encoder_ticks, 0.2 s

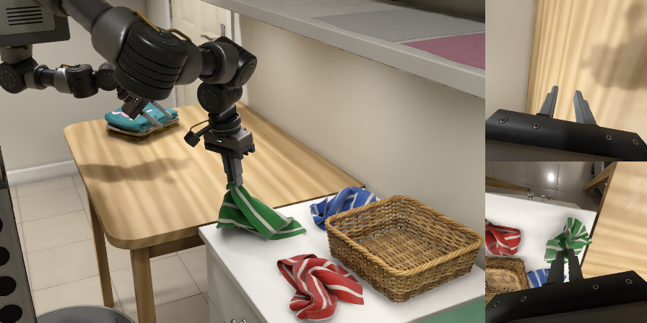R joints 36 62 -56 107 -73 -31 100, 409 -429 147, 13 -1 -99, -36 93 -6, 9. L joints -9 17 -44 115 29 -53 -80, 410 115 119, 68 -20 -70, -70 7 -71, 30. Torso joints 940. Camera -36 -1467 691, 37 83 -40, 91 -42 -2
2454,2755,1405,3260,1216,1697,3186,9,1941,2237,1549,3356,2372,1447,1134,30,940

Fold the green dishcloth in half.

2464,2755,1400,3273,1208,1694,3202,5,1941,2237,1549,3357,2373,1447,1133,30,940
